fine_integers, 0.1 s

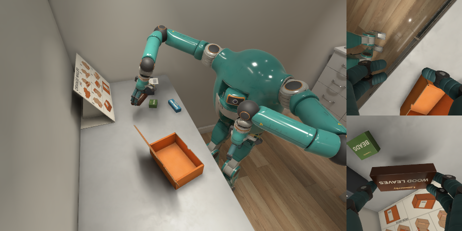R 456 -400 125, 14 -28 -95, 89 45 0, 90, tips 0 -57 146, 12 54 146, -12 47 147. L 369 203 149, -1 0 -100, 97 25 -1, 56, tips 0 37 135, 12 -36 136, -12 -36 135. Base. Camera 906 429 831, -48 -56 -68, -77 64 2
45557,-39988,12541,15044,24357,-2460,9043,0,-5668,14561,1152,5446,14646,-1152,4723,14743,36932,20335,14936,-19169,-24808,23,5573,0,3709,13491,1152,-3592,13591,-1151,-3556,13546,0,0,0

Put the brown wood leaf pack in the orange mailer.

47148,-33889,12538,13189,25377,-2073,7587,0,-4709,14608,1151,4054,14719,-1151,4721,14770,36939,20347,14910,-19170,-24810,34,5618,0,3701,13495,1151,-3569,13513,-1151,-3584,13552,-5,3,-1
